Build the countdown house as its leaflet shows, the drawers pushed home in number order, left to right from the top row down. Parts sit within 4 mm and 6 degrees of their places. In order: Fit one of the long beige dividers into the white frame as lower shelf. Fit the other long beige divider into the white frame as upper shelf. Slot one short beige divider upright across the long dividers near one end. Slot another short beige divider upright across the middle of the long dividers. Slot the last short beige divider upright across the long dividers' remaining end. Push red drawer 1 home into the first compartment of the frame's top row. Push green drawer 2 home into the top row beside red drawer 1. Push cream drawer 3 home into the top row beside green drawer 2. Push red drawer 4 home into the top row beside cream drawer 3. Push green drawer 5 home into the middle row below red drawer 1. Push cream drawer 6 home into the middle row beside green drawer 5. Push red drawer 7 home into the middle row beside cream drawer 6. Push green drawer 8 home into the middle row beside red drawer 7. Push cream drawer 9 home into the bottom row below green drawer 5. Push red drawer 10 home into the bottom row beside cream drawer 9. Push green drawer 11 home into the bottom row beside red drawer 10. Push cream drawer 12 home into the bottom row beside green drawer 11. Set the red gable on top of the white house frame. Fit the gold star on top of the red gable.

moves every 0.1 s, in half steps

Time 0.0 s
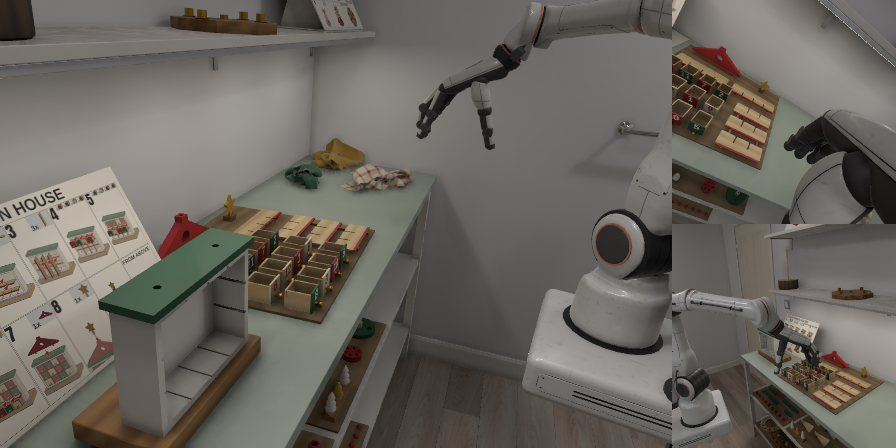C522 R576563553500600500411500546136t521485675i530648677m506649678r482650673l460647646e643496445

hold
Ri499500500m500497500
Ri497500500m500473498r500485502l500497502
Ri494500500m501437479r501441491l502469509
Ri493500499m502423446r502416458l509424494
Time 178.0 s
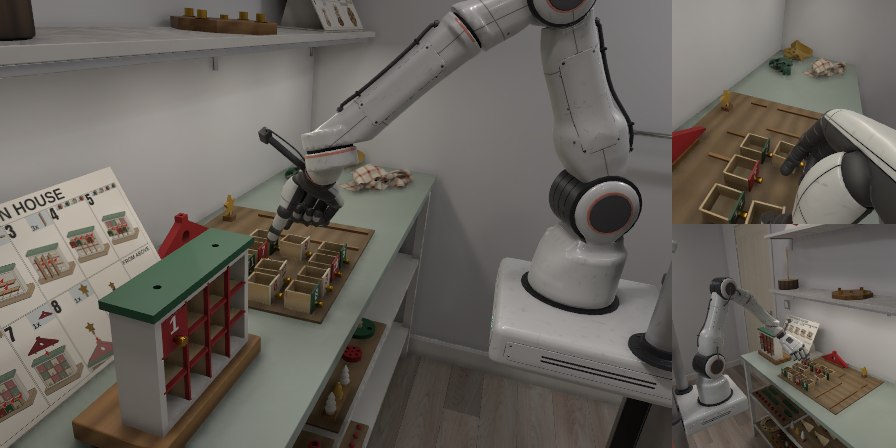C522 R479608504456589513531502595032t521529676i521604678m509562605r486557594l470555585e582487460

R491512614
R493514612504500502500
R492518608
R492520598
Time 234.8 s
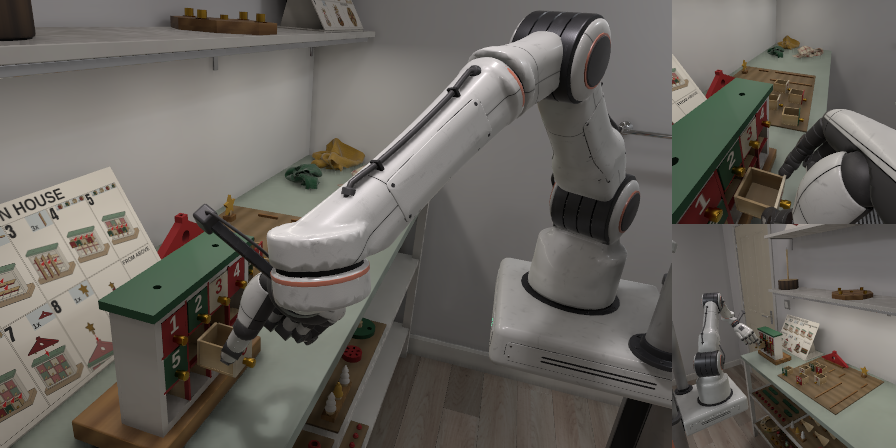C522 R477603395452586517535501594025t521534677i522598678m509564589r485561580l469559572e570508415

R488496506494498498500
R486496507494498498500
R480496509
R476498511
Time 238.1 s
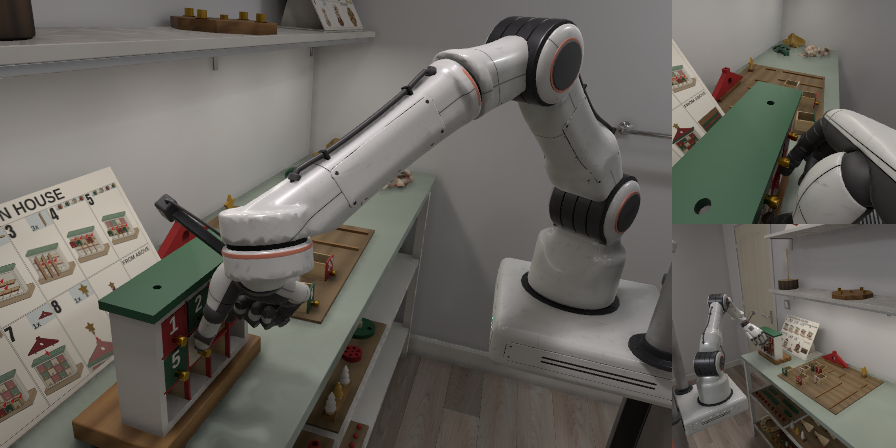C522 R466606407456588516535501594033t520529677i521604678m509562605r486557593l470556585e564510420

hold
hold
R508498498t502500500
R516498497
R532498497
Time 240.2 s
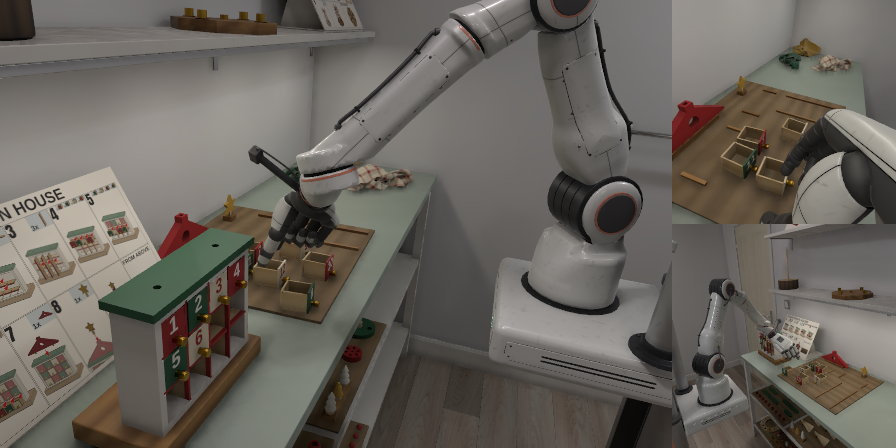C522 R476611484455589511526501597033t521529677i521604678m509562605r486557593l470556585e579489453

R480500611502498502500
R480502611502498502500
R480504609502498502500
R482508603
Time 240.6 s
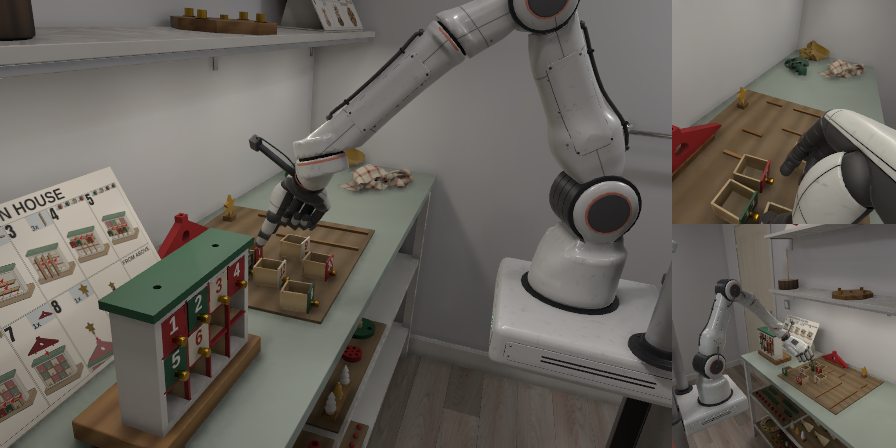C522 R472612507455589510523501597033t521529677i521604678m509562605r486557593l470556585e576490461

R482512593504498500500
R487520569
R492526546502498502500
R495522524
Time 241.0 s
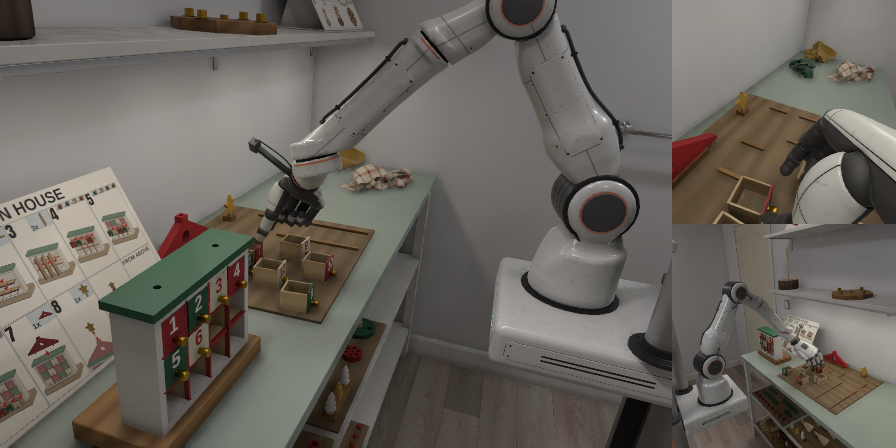C522 R469617520455589509521501598033t521529677i521604678m509562605r486557593l470556585e572493468

R498512510
R500504502
hold
hold
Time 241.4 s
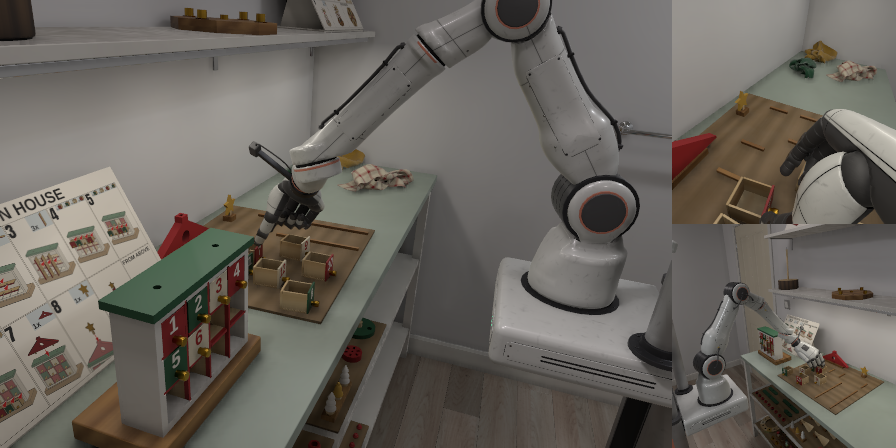C522 R469619521454588510522500598033t521529677i521604678m509562605r486557593l470556585e570494468

R502498500
R502500500
R502508500500502500500
R502518498
R500530498500502500500
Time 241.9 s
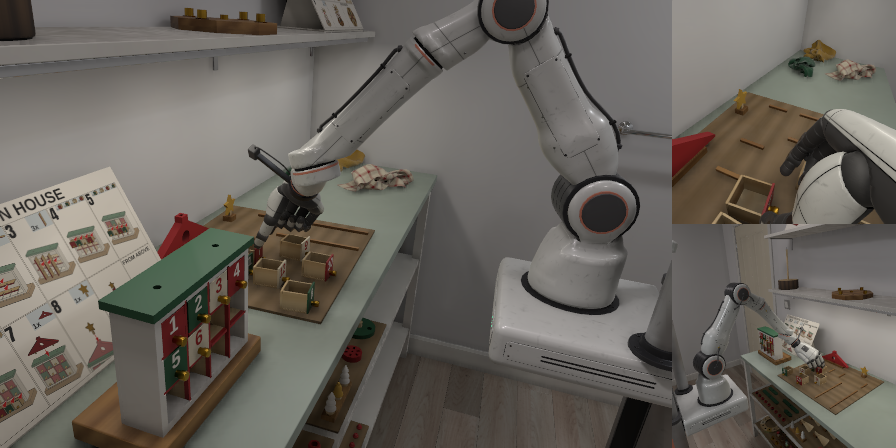C522 R469621521454588510522500597033t521529677i521604678m509562605r486557593l470556585e569495468

R498536500
R492528502
R488516502
R488504502
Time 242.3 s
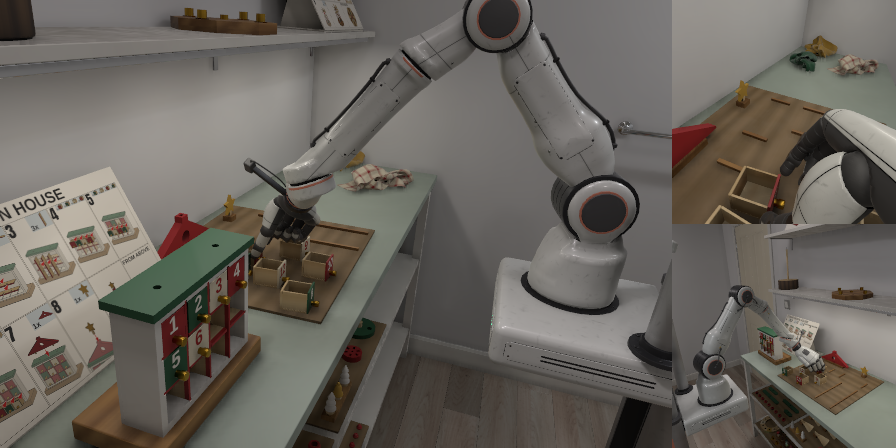C522 R467627521454588511523500597032t521529677i521604678m509562605r486557593l470556585e564498469

R492500502
hold
hold
hold
Rt500505500i500495500
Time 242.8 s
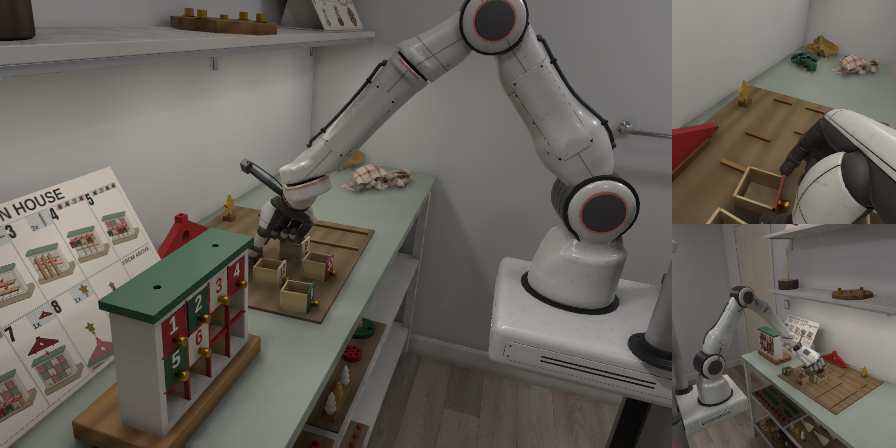C522 R466627521455588511523500597032t521529677i521604678m509562605r486557593l470556585e563499469

hold
Rt500505500i500495500
Rt500504500i500495500
Rt500502499i500496499
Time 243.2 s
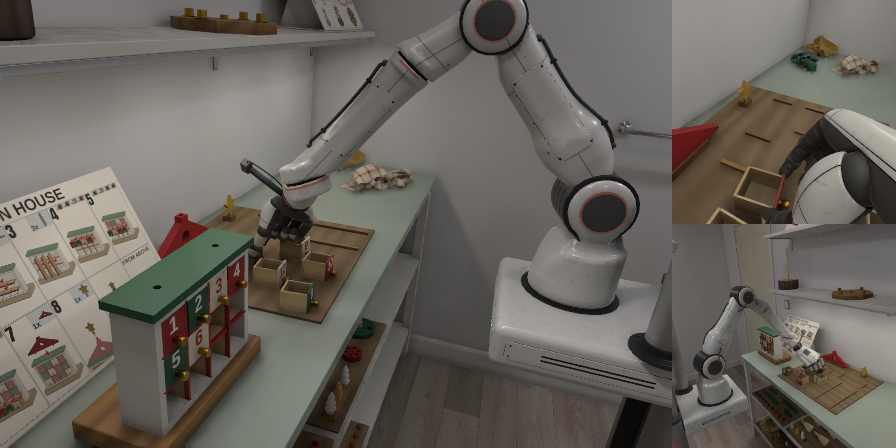C522 R465627521454588511523500597026t521533677i521600678m509562605r486557593l470556585e563499469

Rt501508498i501491498m500500497r500500497l500500497
Rt501514497i502486497m500499495r500500496l501500496
Rt501515497r500500496
R502496500t501515497i502486497m500500495r500500496l501501496
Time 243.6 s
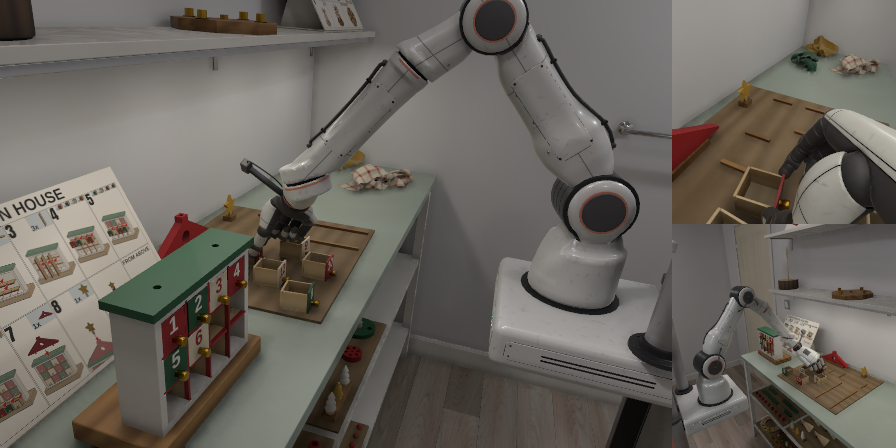C522 R466627521455588511523500597024t521534676i522598678m509561601r486557589l470556581e563499469

R502488500m500500495r500500496
R502474502r500501496l501501497
R502456502m500500496r500501496l500501497
R504442496m500500496r500501496l500501497
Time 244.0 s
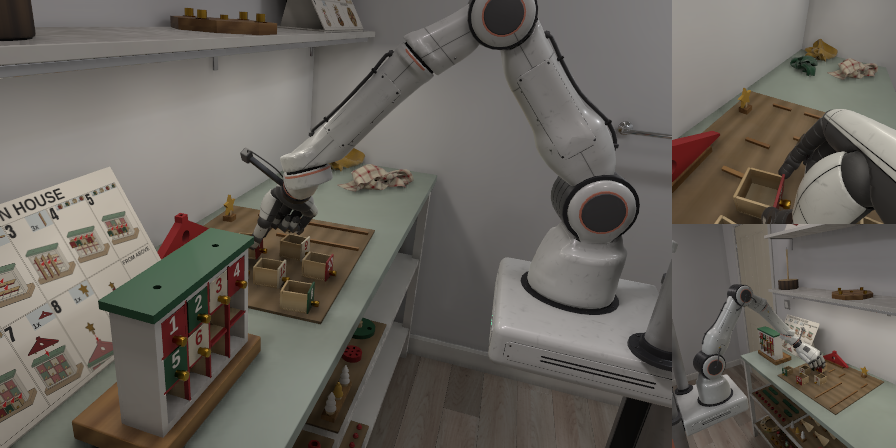C522 R466620521454588511523500597024t521534676i522598678m509561595r486558584l470557577e566497469

R507436484500502500500
R515444463m500501496r499501497l500501497
R522460441500502500500
R529474421502502502500
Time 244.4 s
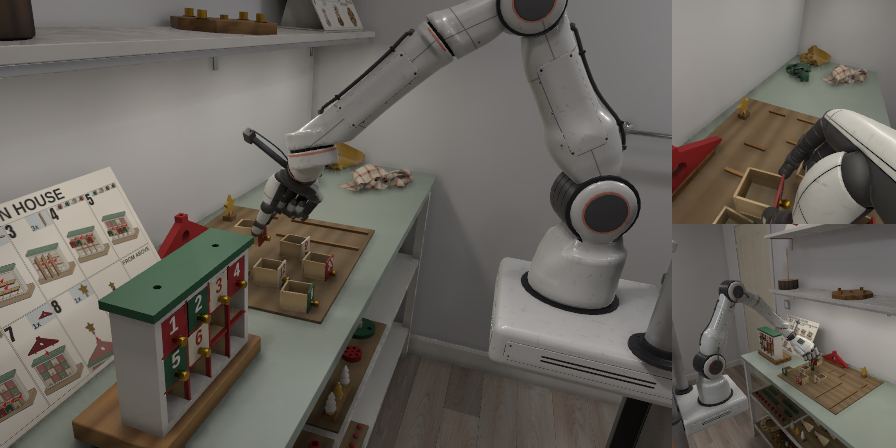C522 R469610511454588512525500597024t521534676i522598678m509562590r486558581l469559573e574491464

R534484407500504502500m500502498r500502498l500501498
R536490400
R536494400500502500500
R536496400500502500500
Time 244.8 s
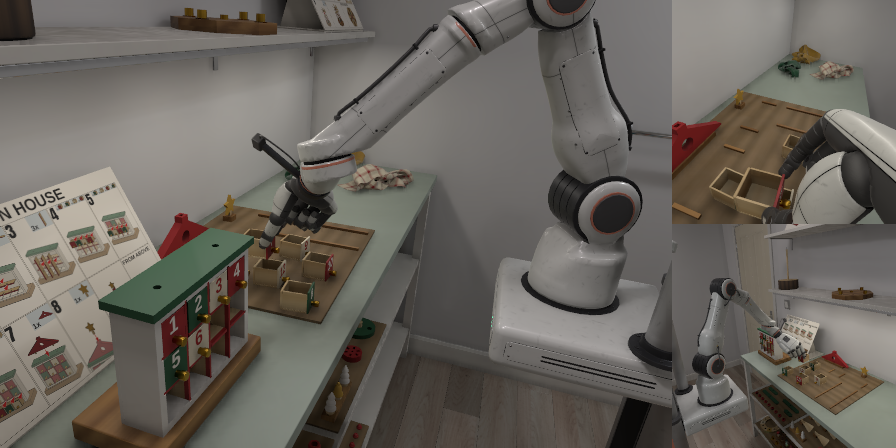C522 R476607490453587514527499596025t521534676i522598678m509564589r486560579l469559572e580488457

R536496396498502500500
R538496398498502500500
R536494400498502500500
R536494400498502500500
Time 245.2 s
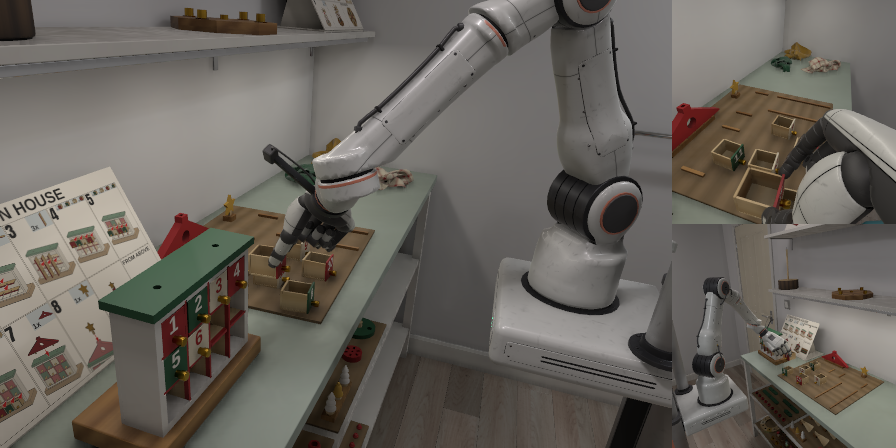C522 R484606468453587515529499596025t521534676i522598678m509564589r486560579l469559572e584487450

R536496400498502500500
R534496399498502500500
R532496399498502500500
R526496395498502500500
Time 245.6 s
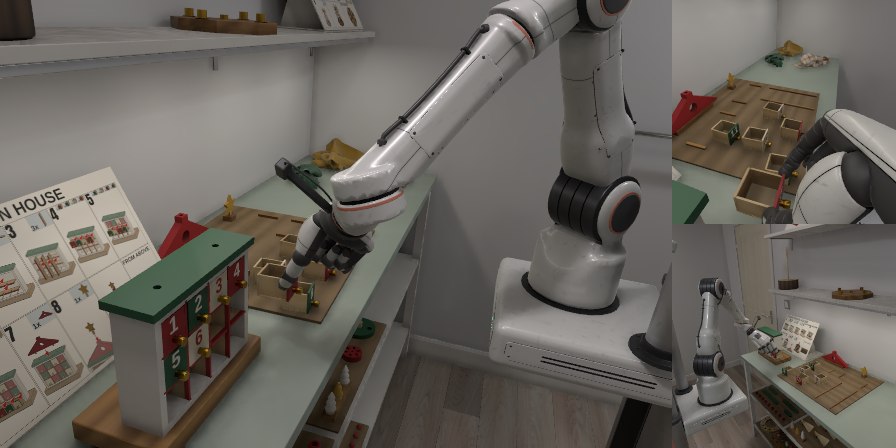C522 R491605445452586516532500595025t521534676i522598678m509564589r486560579l469559572e585487443

R518496395498502500500
R506496396498502500500
R492496396498502500500
R480496397498502500500
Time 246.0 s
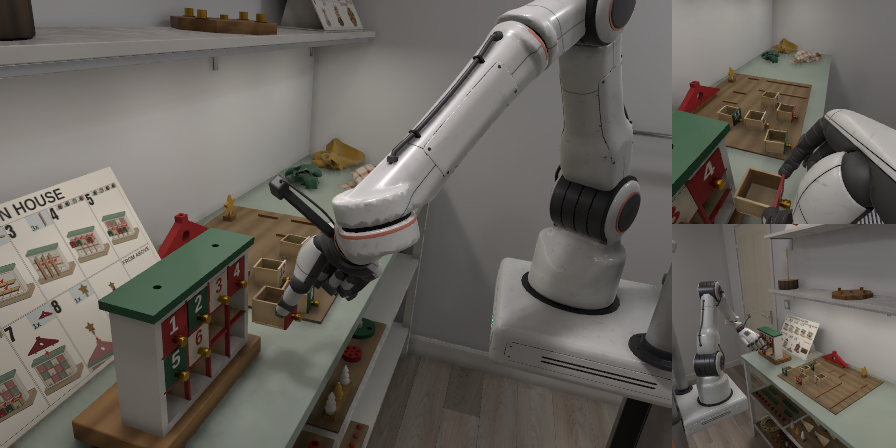C522 R491604422452586517534500594025t521534676i522598678m509564589r486560579l469559572e582492432

R474498409498502500500
R469498427498502502500
R464496451
R469496473
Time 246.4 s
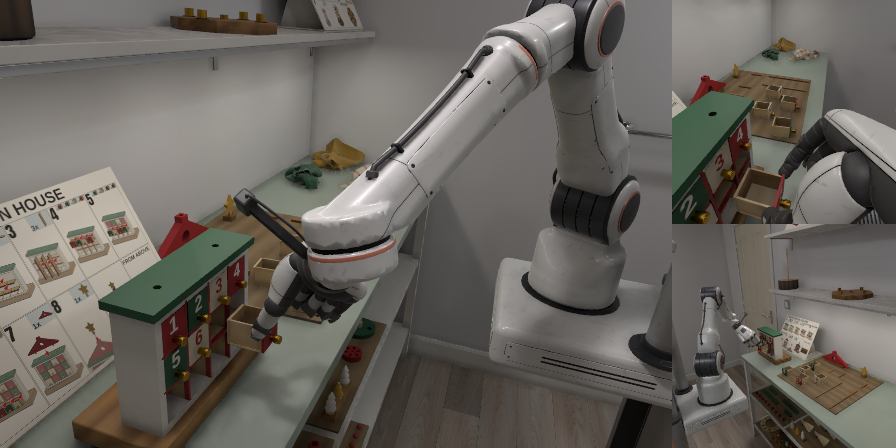C522 R484603408453586518536500593025t521534676i522598678m509564589r486560579l469559572e575499423

R480498493
R492500500t502514497r499501500
R498498502
hold
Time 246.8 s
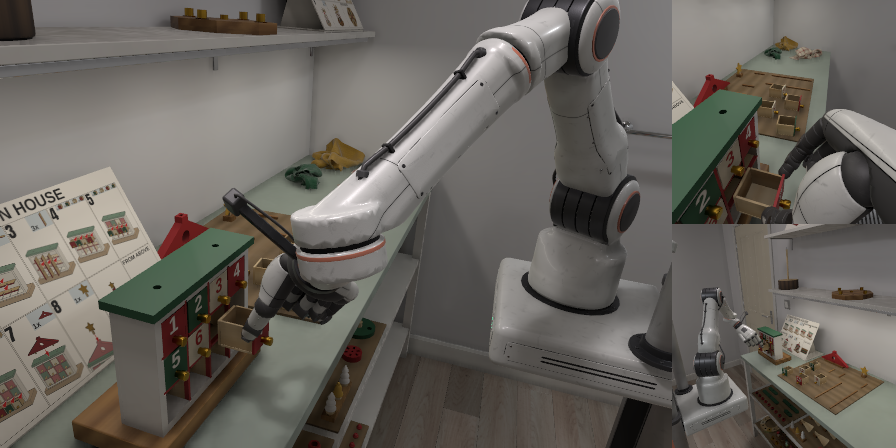C522 R482603408452586518535500594025t522534676i522598678m509564589r485561579l469559572e574501422

hold
hold
R498500502
R494500502502502500500
R490500504
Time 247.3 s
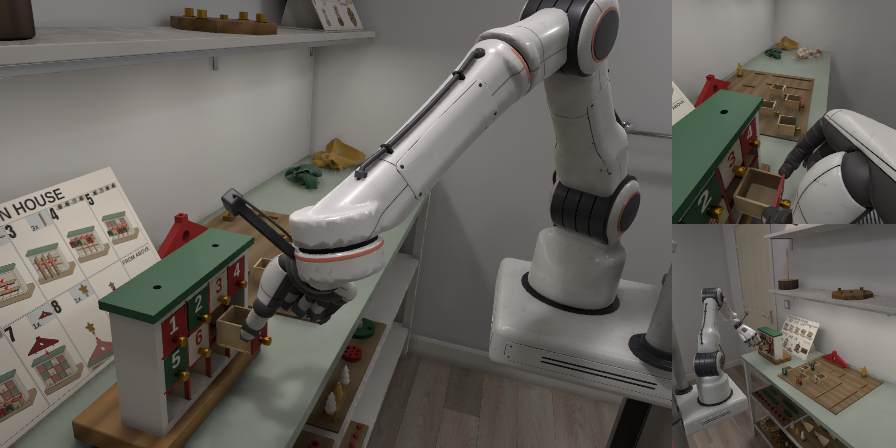C522 R481603408452586518536500593025t522534676i522598678m509564589r485561580l469559572e573501422

R486500507
R480500511500500502500
R474500511
R469500513
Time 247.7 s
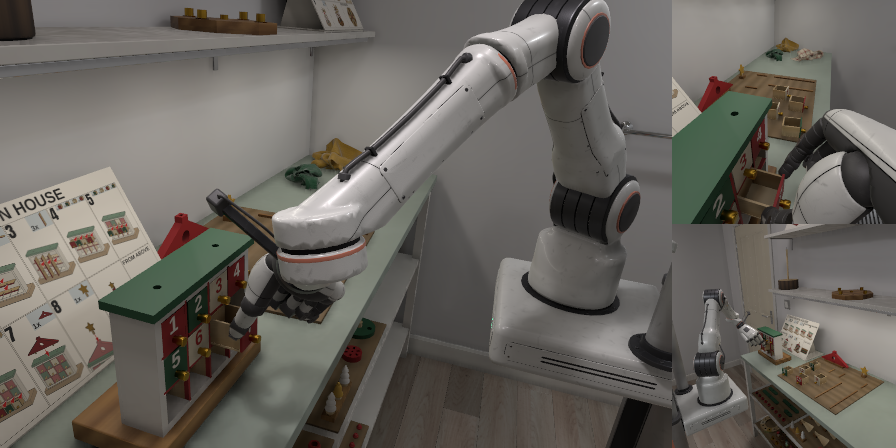C522 R476604409452586519536500593025t522534676i522598678m509564589r485561580l469559572e571503422

R467500515
R471500513
R478498509
R490498504
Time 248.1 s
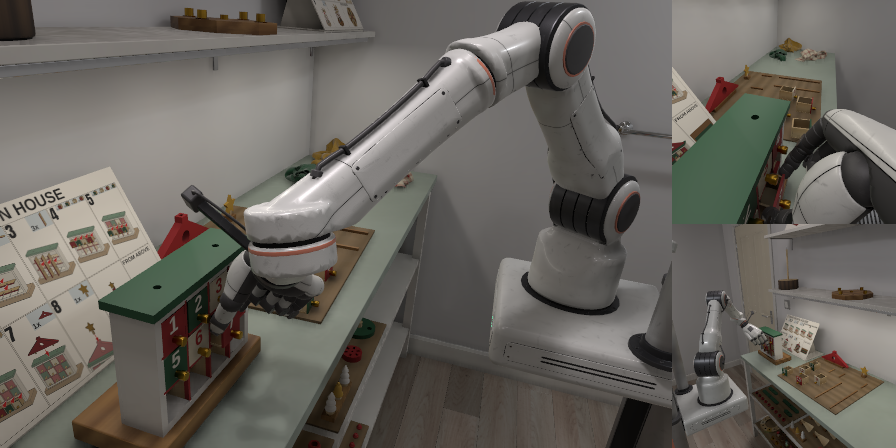C522 R470604412452586519536500593025t522534676i522598678m509564589r485561580l469559572e567506422

hold
hold
R502498502t501511498i501489498
R502500502t500504499i500496499
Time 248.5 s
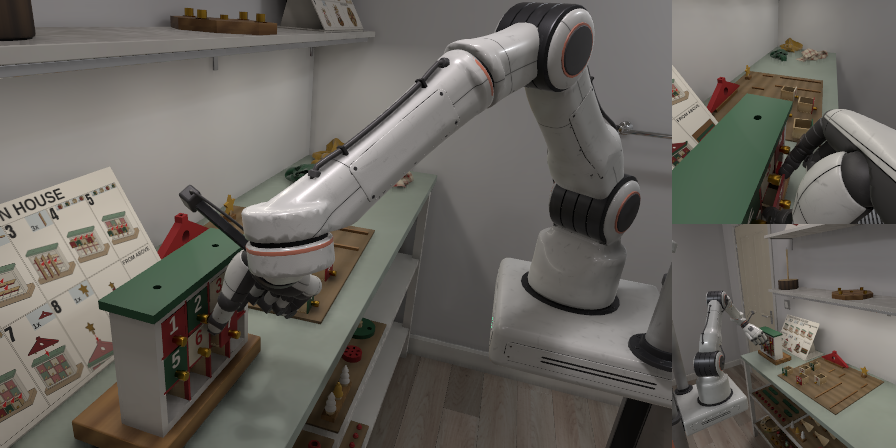C522 R469604412452586519536500593025t522534676i522598678m509564589r485561580l469559572e567506422

R504500502t500499500i500501500
R506500500t500499500i500501500
R508500500t500498500i500502500
R512500498t500498500i500502500
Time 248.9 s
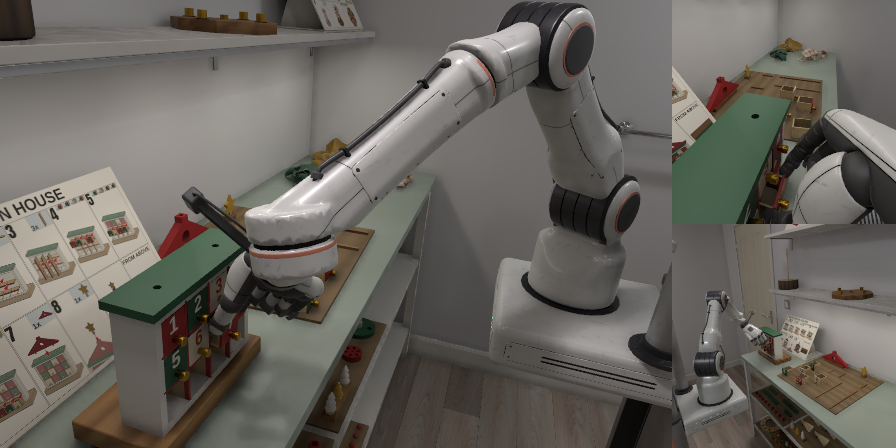C522 R470605412452586519536500593029t522532676i521601678m509564589r485561580l469559572e567506422

R520500497500500498500t500497500i500503500
R528500501498500496500t500498500m500499502r500499501l500499501
R529502517498500496500m500499508r500500505l501498505
R521502533498500496500t500499500i500501500m500497511r501498505l500498504
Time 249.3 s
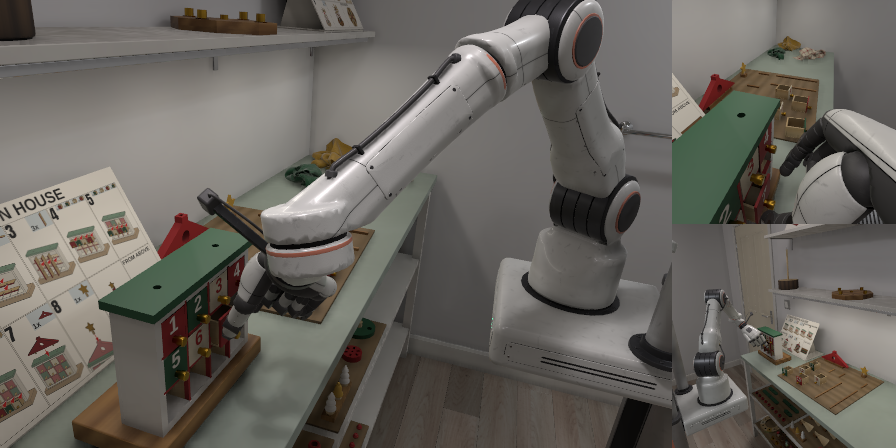C522 R475605412453587518535500593032t521530676i521603678m509563591r486560581l469558573e570503423

R513504535498500496500m500498511r501496506l501498508
R505502524498500496500m499500508r501498508l500499505
R495502514m499501505r500499507l501500505
R484498511r499501505l501500502
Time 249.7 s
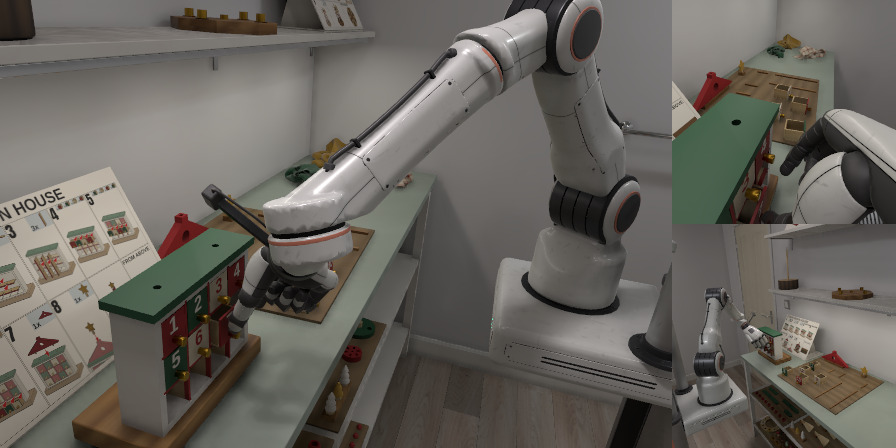C522 R476606418455588517535500594032t521529676i521604678m509562603r487557591l469557581e570501426

R480498511m500500502r499500503l501500502
R480498511l500500502
R484498507l500499502
R490498504
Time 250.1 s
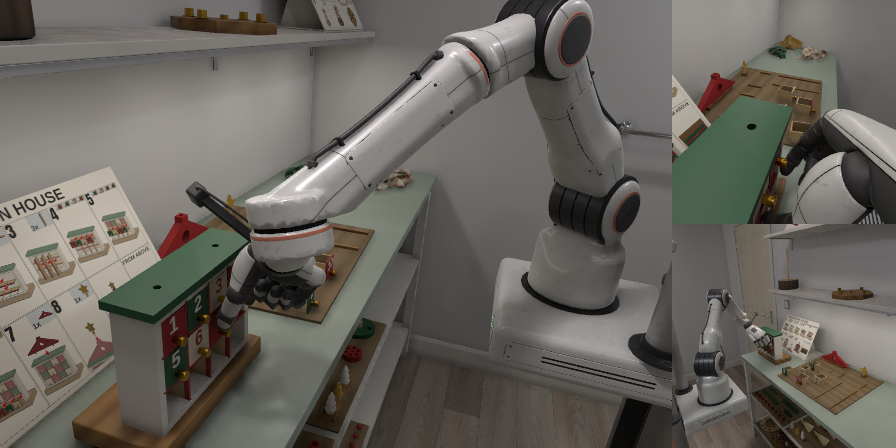C522 R471606419456588517536500593032t521529676i522604678m509562605r486557594l469556584e568503426

Rl501499501
hold
Rt501499501
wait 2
R508498500
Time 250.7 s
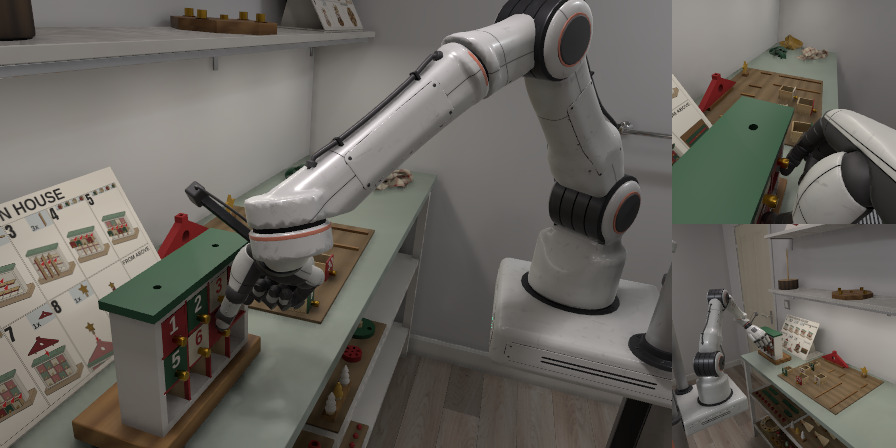C522 R471606419456588517535500594033t521529677i522604678m509562605r486557594l470555584e568503426

R516498497
R532498497500498500500
R548500504500498498500
R555500530498496496500
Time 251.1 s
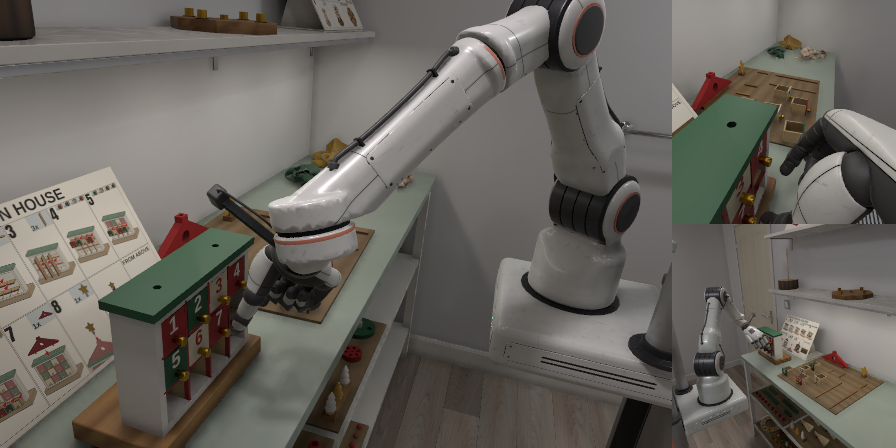C522 R477607419456588516534500594033t522529677i522604678m509562605r486557594l470555584e571500427

R552502560498494496500
R550504586498494494500
R546506600500496494500
R542508608500496494500
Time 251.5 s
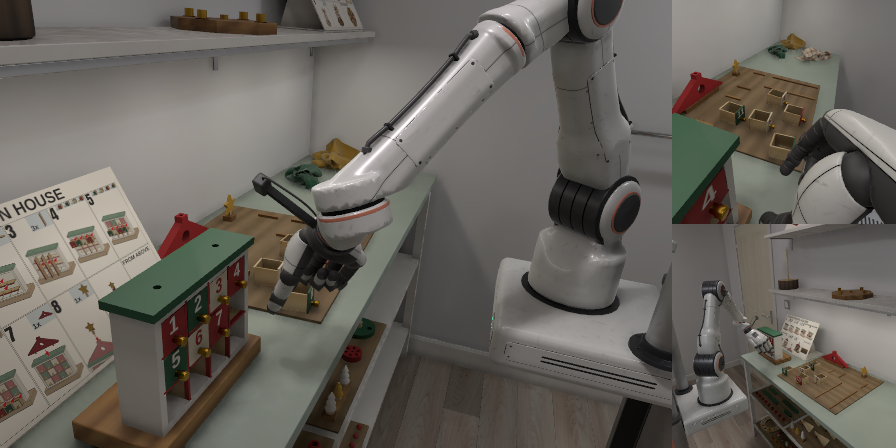C522 R488608438458590512529500596033t522528677i522604678m509562605r486557594l470555584e580491437

R540508606500494494500
R540508608500494494500
R538508607500496494500
R536514605500496494500
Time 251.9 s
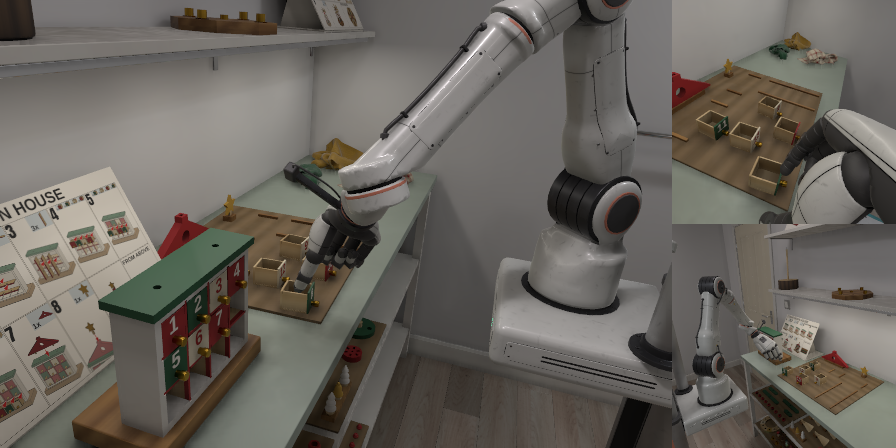C522 R497611461461592509524501597033t522528677i522604678m509562605r486557594l470555584e589485448

R532518593502496496500
R525524571502496496500
R516528547502498496500
R509524524502500498500
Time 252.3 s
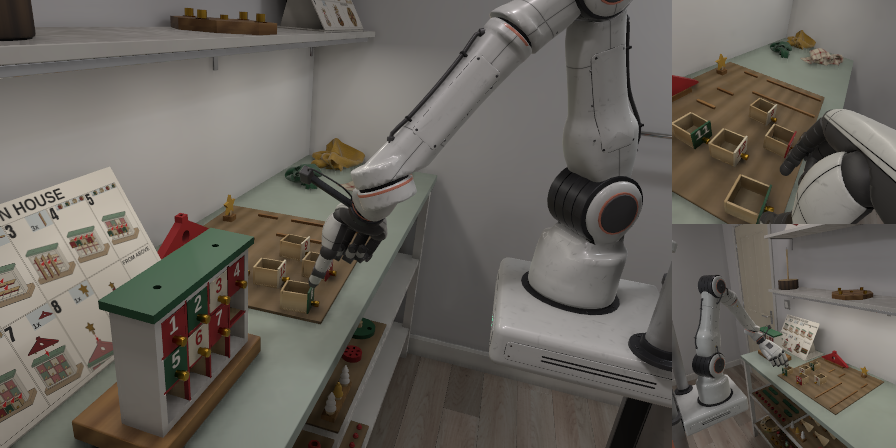C522 R502617475463593507521501598033t522529677i522604678m509562605r486557594l470555584e592484453

R502514508
R500506502
hold
hold
hold
